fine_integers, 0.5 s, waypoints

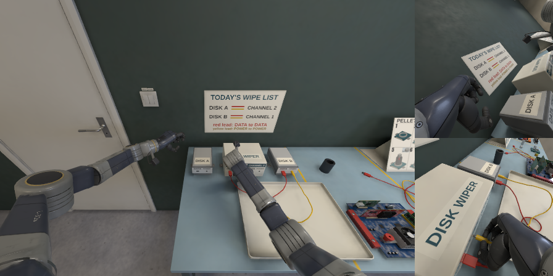R 637 -164 36, 37 23 -90, -2 -97 -26, 0, tips 17 35 106, 19 55 108, 7 45 62, -10 43 56, -22 42 51. L 736 134 173, 47 -53 -71, -47 53 -71, 15, tips 17 -25 106, 17 -69 107, 6 -43 75, -10 -40 66, -21 -39 60. Base. Head 0 37. Camera 122 1 682, 79 0 -61, 0 -100 0
63678,-16391,3575,-28389,960,-5384,16,1716,3501,10611,1862,5522,10827,661,4513,6215,-987,4261,5585,-2213,4208,5074,73560,13378,17298,-9564,24981,-10356,1547,1723,-2541,10586,1719,-6851,10745,591,-4325,7453,-992,-4016,6602,-2128,-3880,5988,0,0,0,17,6505

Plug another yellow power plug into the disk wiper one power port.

64296,-16271,3699,-28523,1348,-4957,0,2126,5930,8904,2362,3205,8932,661,4513,6315,-996,4279,5563,-2175,4197,5105,73582,13390,17280,-9566,24982,-10352,1563,1725,-2535,10588,1711,-6856,10748,589,-4328,7466,-981,-4027,6660,-2055,-3885,5987,1,-3,-1,15,6506
